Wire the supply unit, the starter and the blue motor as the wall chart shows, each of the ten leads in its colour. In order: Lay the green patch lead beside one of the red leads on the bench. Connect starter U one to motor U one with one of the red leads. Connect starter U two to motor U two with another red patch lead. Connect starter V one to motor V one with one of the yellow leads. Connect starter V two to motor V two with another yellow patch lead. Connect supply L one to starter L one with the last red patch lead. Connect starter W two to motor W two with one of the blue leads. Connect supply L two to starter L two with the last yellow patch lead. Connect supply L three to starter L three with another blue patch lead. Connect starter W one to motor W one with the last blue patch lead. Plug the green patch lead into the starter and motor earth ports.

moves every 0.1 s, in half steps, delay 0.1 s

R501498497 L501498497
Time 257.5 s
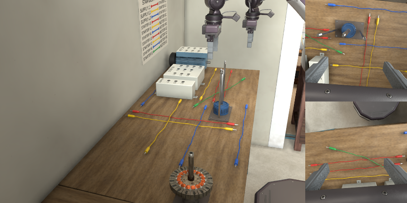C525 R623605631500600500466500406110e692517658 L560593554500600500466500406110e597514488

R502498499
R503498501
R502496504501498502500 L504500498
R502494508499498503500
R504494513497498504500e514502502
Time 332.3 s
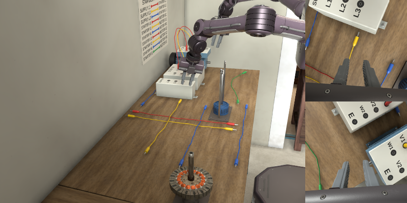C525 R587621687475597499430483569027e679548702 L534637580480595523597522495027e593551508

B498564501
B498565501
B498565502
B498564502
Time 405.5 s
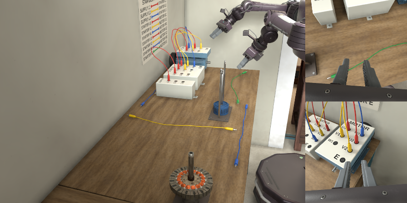C525 R590617731423561483475495597021e719579735 L605627607454582534562502579027e632566510

B507520500
B511528500
B514535500
B516542500
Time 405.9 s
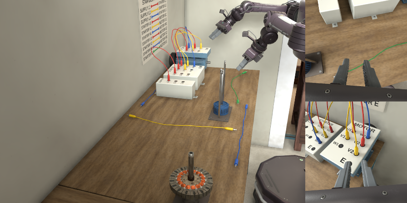C525 R588617725423561483475495597021e716579727 L603627601454582533561502579027e630567501

B518548500
B520553500
B522557500
B523560501
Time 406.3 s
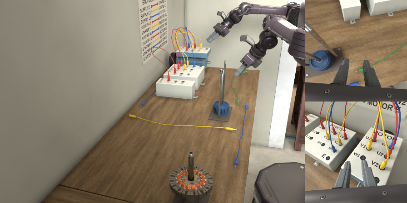C525 R579617703423561483475495597021e708579706 L594627578454582534562502579027e622566481

B524563501
B525564500
B525565500
B524564500
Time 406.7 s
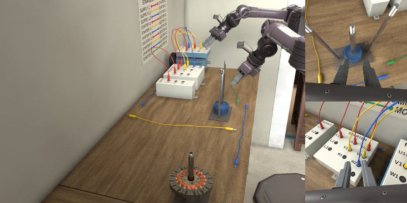C525 R569617675423561483475495597021e697579679 L584627551454582534561502579027e611566454

B524562500
B523559500
B521556501
B520552501
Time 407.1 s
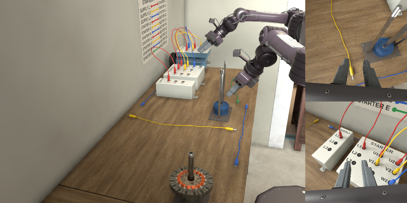C525 R558617647423561483475495597021e687579651 L573627523454582534561502579027e600566427

B518546500
B515539500
B512533500
B510526500
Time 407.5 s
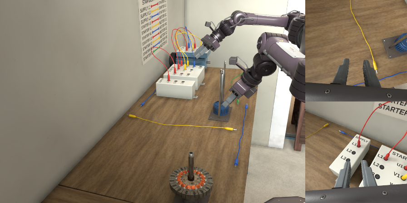C525 R550617626423562483474495597021e679579631 L565627502454582534561501579027e593566406

B507518500
B504509500
hold
hold
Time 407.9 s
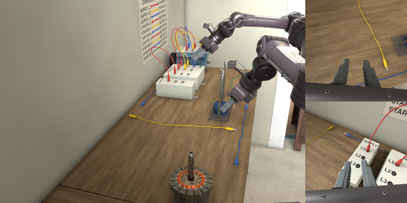C525 R547617618423561483475495597021e676579622 L562627494454582534561502579027e590566397

hold
hold
hold
R499498494 L504502500497496495500e491478522
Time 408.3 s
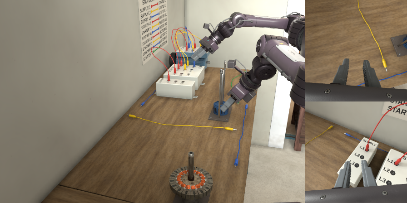C525 R547617619423561483475495597021e675579623 L562627495454582534561502579027e590566398

R500500496 L508504512492490488500e479454548
R498506496501500497500 L511508523484482477500e469438582
R494508492500498496500 L518514531479472466500e468432607
R491510487500498496500 L519518535478466460500e478432620
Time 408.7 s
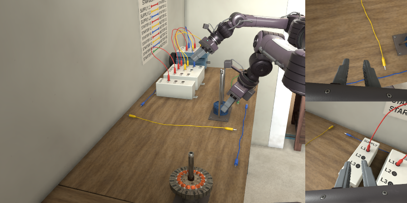C525 R546618618423562483474495597021e674579623 L563628497461588525555501583027e586558407

R492510484502498495500 L520520537478464455500e490438621
R491510482501498493500 L521522539481464452500e499452612
R489510481501496493500 L522524540486464449500e503472606
R486514480501496493500 L519526540491462449500e504492594
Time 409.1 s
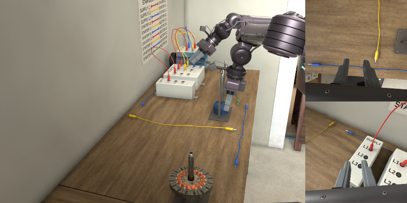C525 R544620616426565482473495596021e670578624 L567632504484599504535501594027e583545433

R485516478501498493500 L518530540492462448500e498518583
R484518477500496491500 L518536540497464448500e488550571
R482520473501496488500 L518544540500464451500e483572557
R478524469501496488500 L516552532503468456500e486576545
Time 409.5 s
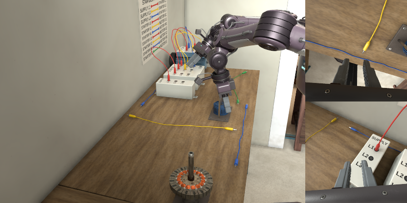C525 R540624611431570480470497595021e663577626 L571640515528596499504500600027e582548451

R478526469501496488500 L514556524504476467500
R481520476502496490500 L509546513504486480500
R489510481501498493500 L504532505503494492500
R497502490 L504514500
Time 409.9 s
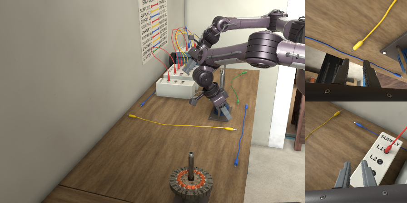C525 R535630605438576479466499594021e653575627 L573651521552585507485500599027e580562457

hold
hold
R501498497
L501500497
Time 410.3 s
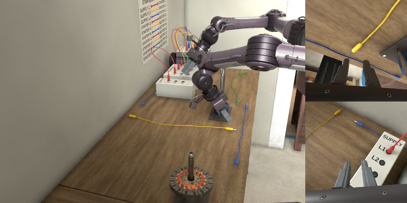C525 R534631604439577479467500594021e651575627 L573653522552585508484500599027e580564457

hold
R502498499
hold
R502496499
hold
